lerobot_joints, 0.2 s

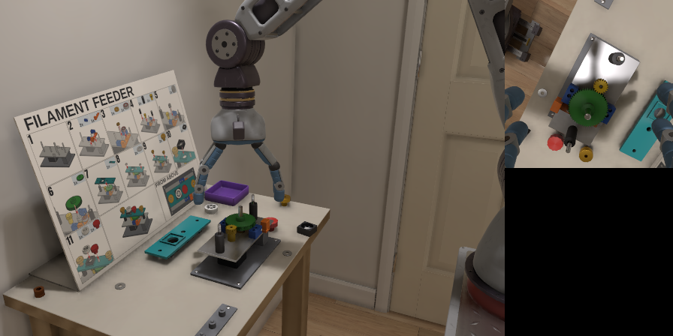R joints -6 18 112 9 53 -30, 754 79 138, -7 12 -99, 87 50 0, 120, tips 18 -66 147, 18 70 147, -18 70 147, -18 -69 147. Torso joints 383. Base. Camera 396 762 495, 41 -83 -37, -90 -44 -1
{"j1.pos": -5.8, "j2.pos": 18.4, "j3.pos": 112.5, "j4.pos": 9.2, "j5.pos": 52.9, "j6.pos": -29.8, "grip.pos": 95, "thumb_x.pos": 18.3, "thumb_y.pos": -66.3, "thumb_z.pos": 147.2, "index_x.pos": 18.4, "index_y.pos": 70.0, "index_z.pos": 147.3, "middle_x.pos": -18.4, "middle_y.pos": 69.9, "middle_z.pos": 147.2, "ring_x.pos": -18.4, "ring_y.pos": -69.3, "ring_z.pos": 147.0, "t1.pos": 383.1, "forward.pos": 0.0, "left.pos": 0.0, "turn_left.pos": 0.0}

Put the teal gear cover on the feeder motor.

{"j1.pos": -5.9, "j2.pos": 18.9, "j3.pos": 107.6, "j4.pos": 8.0, "j5.pos": 56.2, "j6.pos": -23.6, "grip.pos": 83, "thumb_x.pos": 18.3, "thumb_y.pos": -58.2, "thumb_z.pos": 146.2, "index_x.pos": 18.4, "index_y.pos": 60.0, "index_z.pos": 146.3, "middle_x.pos": -18.4, "middle_y.pos": 59.9, "middle_z.pos": 146.2, "ring_x.pos": -18.4, "ring_y.pos": -59.3, "ring_z.pos": 146.0, "t1.pos": 383.1, "forward.pos": 0.0, "left.pos": 0.0, "turn_left.pos": 0.0}
